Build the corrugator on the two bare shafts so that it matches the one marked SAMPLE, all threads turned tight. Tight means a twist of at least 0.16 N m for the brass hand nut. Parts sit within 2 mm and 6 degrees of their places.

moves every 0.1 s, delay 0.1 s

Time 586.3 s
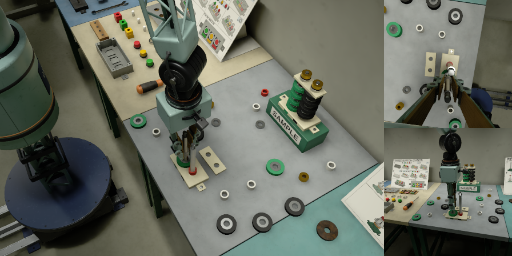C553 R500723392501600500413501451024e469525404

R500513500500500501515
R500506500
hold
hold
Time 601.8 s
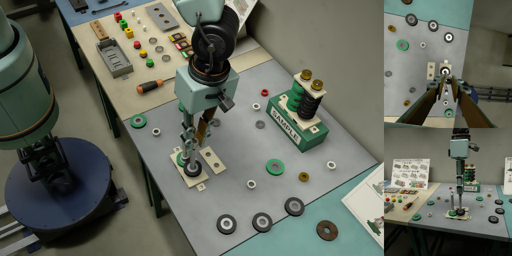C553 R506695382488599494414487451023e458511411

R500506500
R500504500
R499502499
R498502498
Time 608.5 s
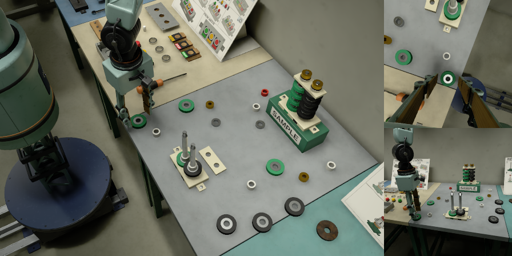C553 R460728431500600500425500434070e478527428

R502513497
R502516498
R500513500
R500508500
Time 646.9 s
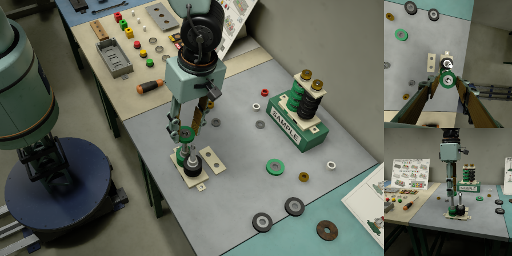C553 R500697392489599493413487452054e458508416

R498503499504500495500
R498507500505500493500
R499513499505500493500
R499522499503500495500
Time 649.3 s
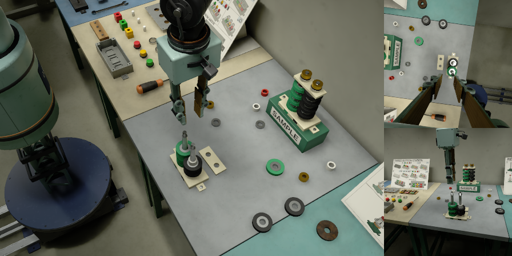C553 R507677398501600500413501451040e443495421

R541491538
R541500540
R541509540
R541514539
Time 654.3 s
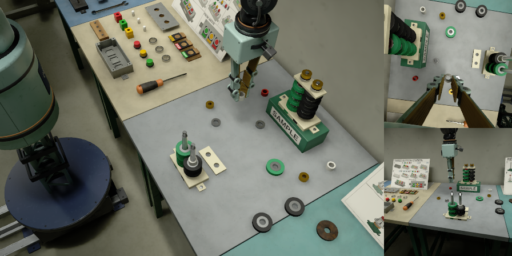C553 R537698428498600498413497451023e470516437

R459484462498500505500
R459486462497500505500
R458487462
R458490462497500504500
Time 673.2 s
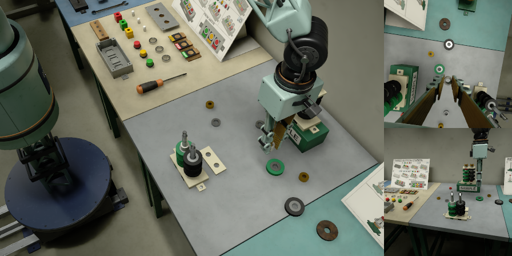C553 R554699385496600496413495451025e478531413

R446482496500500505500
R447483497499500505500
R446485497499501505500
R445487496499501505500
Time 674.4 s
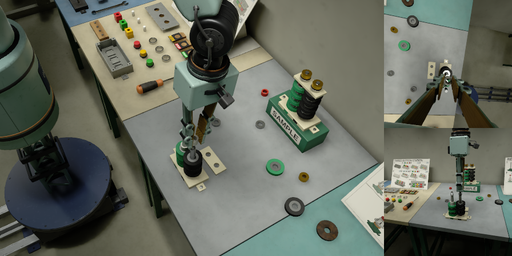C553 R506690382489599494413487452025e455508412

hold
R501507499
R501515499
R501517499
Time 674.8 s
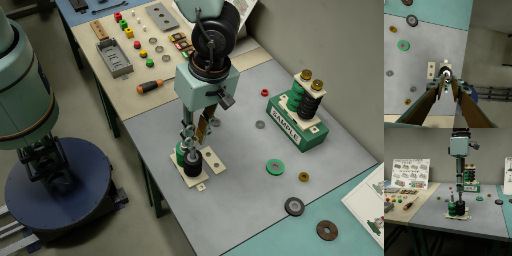C553 R507693382489599494413487452025e457510411

R500511500
R500506500
R500505499
R499503499
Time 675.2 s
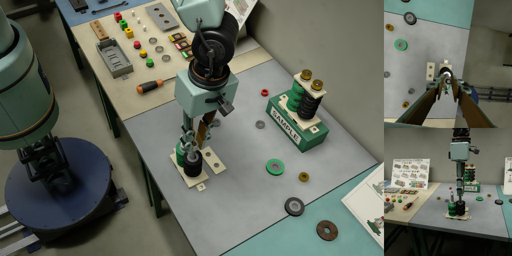C553 R506697382488599494413487452025e459512410

R498501499500500499500
R497501499501500497500
R497503499503500494500
R498508500505500493500
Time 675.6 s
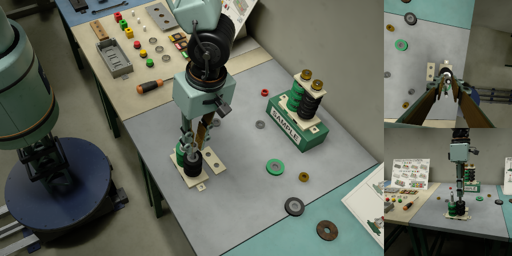C553 R506698381493600495413492451025e457511408

R499513499505500493500
R499519499503500496500
R500522499
R500519500
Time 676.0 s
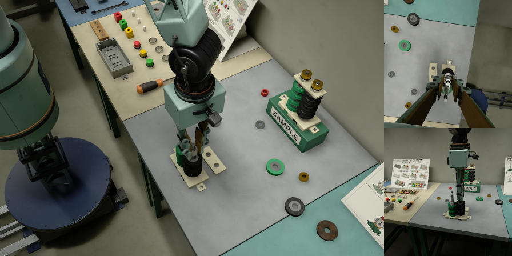C553 R505704381500600500413500451025e458514403

R500513500500500500514
R500506500
hold
hold
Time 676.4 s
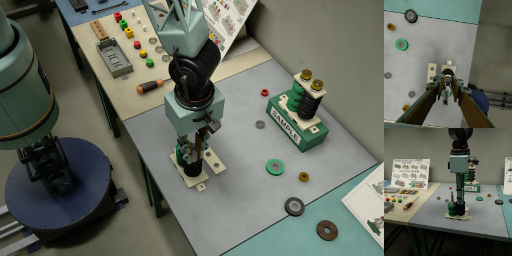C553 R506708381500600500413500451025e461517402

hold
hold
hold
hold
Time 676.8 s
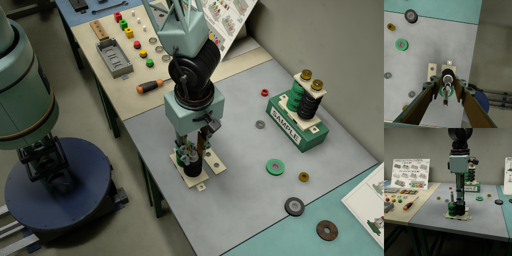C553 R506708381500600500413500451039e461517402

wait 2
R500491500
R500480500500500500531
R500463500
R501454500
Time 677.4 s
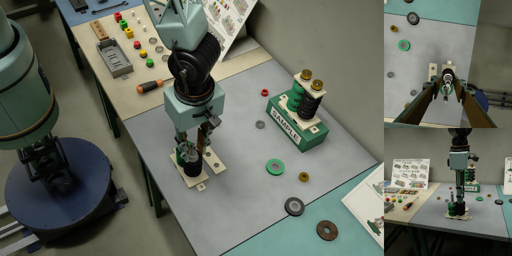C553 R506700381500600500413500451039e456511405

R510453501
R521461502
R538477504
R549491505
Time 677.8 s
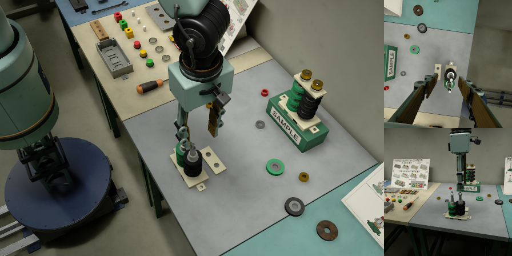C553 R513684382500600500413500451070e450504410

R555505505
R556513505
R554520506
R553525506
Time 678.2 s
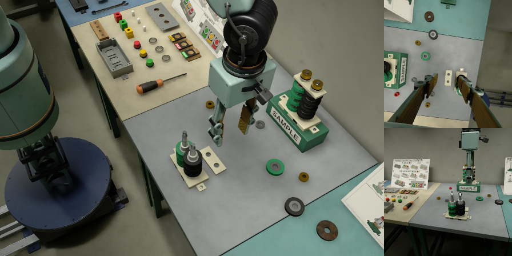C553 R536687384498600500413498451070e463515412

R550530505
R548533505
R545538505
R542541504
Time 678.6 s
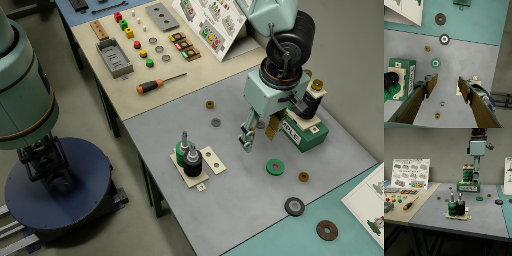C553 R555700386497600500413498451070e478532412

R536545503
R531547503
R523546503
R515541501
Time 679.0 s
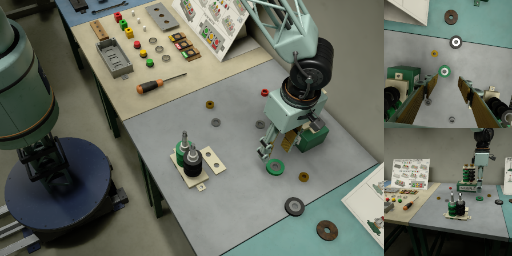C553 R568718388497600501413498451070e490551412

R508531500
R503520500
R500509500
hold
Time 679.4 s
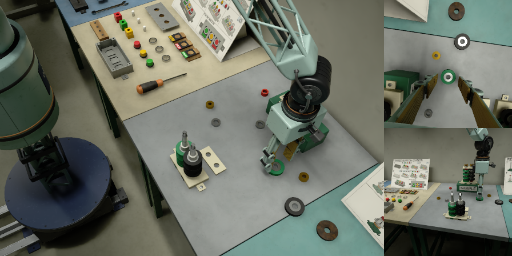C553 R570727388499600500413499451070e493557411

hold
hold
R501507499
R501514497
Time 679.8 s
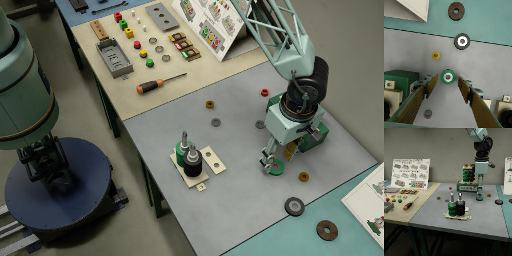C553 R570728388500600500413500451070e493557411

R500517497
R500513499
R499507500
R500504500
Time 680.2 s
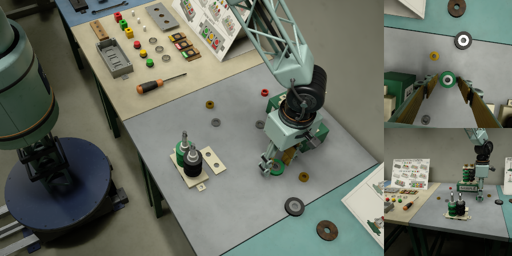C553 R570734387499600500413500451070e495561410

hold
R500500500500500499476
hold
hold
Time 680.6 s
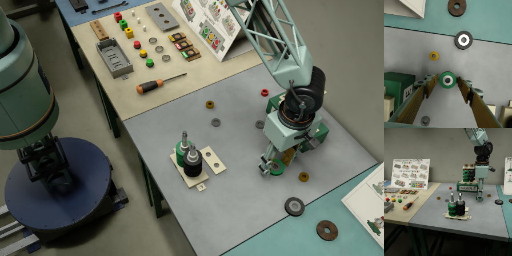C553 R570734387500600500413500451061e494561410

hold
hold
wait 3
R499491500
R496480501
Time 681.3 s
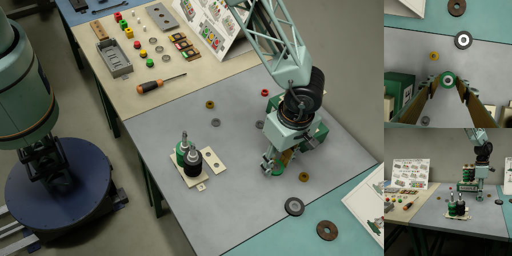C553 R570734387500600500413500451055e494560410

R484466502499500501500
R472458502499500502500
R462457503499500504500
R458458503499500505500
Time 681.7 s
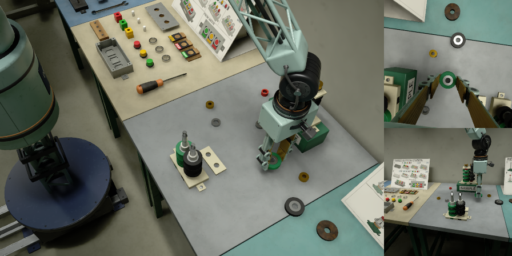C553 R562720388501600499413500451055e486543412

R456463503499500506500
R454463503
R453466503499500505500
R451467504499500506500
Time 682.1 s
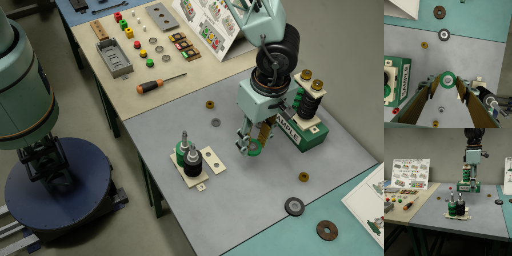C553 R544704389498600497413497451055e473525414

R450469505499500506500
R448472504499500506500
R447476504499501505500
R447481504499501505500
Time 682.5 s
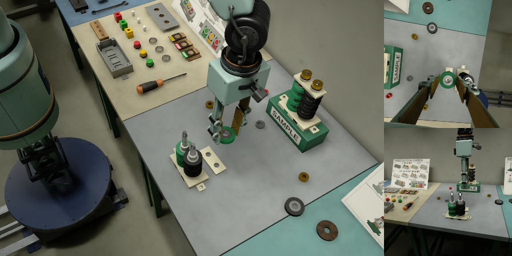C553 R523692391494600495413492451055e460510417

R450489504499500505500
R457498503499500505500
R470505502
R482507501
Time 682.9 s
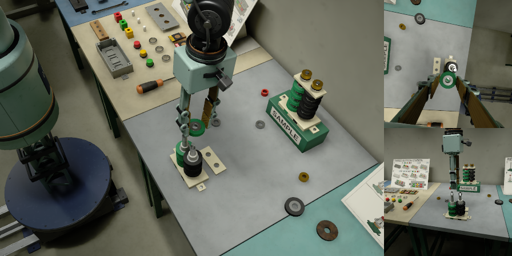C553 R504688392491599493413489452055e453504418

R492505501
hold
hold
hold
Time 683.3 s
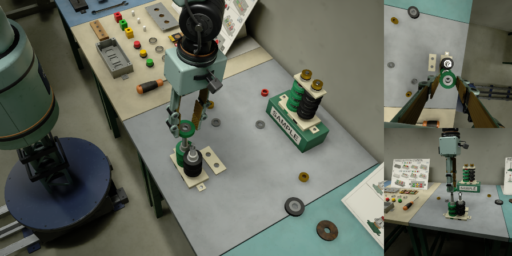C553 R501690393489599493413487452055e453504418

R500508499
R500515499
R501517499
R500511500
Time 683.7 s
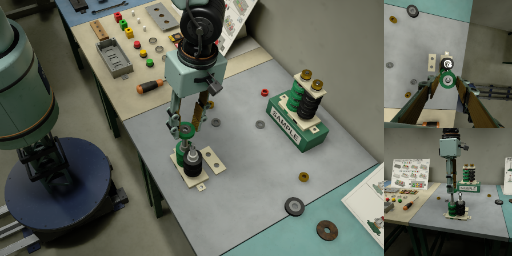C553 R501694392489599494413487452055e457508417

R500506500
R499504500
R498502499
R497501498
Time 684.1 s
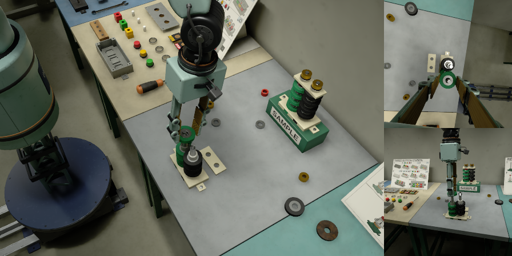C553 R500697392489599493413487452055e458509416

R498502499502500497500
R498503499504500495500
R498507500505500493500
R499511499505500493500
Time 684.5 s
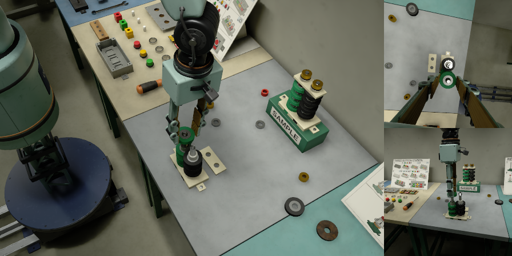C553 R500698392494600497413493451055e456508413

R499518499503500495500
R500521499
R500517499
R500511500500500500514
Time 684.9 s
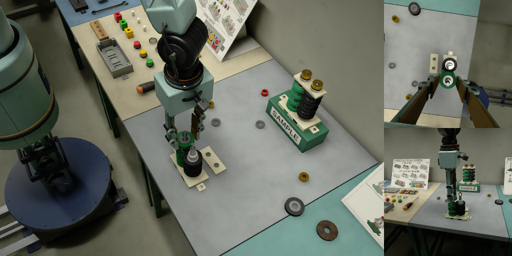C553 R500705392500600500413500451055e459512409

R500504500
R500502500
hold
hold
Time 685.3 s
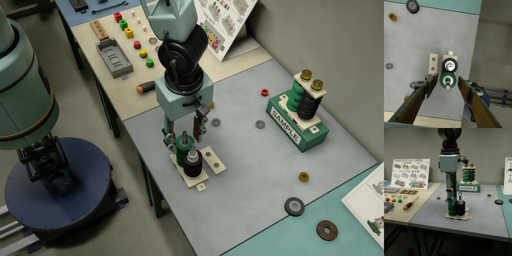C553 R500707392500600500413500451069e459513408

hold
R500490500
R500479500500500500471
R500463500
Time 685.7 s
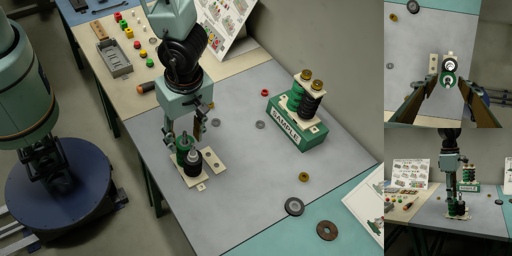C553 R500703392500600500413500451069e457510409

R500454501
R501454501
R504463504
R515481514
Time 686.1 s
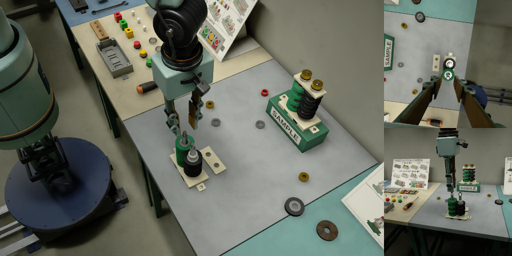C553 R500686392501600500413501451040e445499415

R525496526
R534507536
R538511539
R538513541
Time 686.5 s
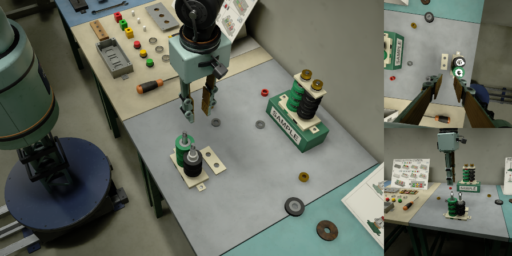C553 R513686405499600499413499451040e452502423

R539514541
R539515540
R539516540
R538518540
